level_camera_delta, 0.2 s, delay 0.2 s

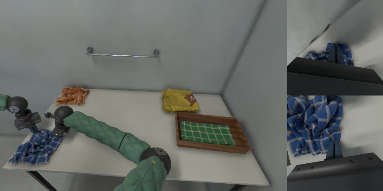R -477 728 496, -44 90 2, 5 1 100, 2. L -624 729 518, 8 99 -10, 81 0 59, 3. Base. Camera 745, 1 64 77, 100 -2 0

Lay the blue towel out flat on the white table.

R505471531503500493502 L498469523507504498503 B500500500
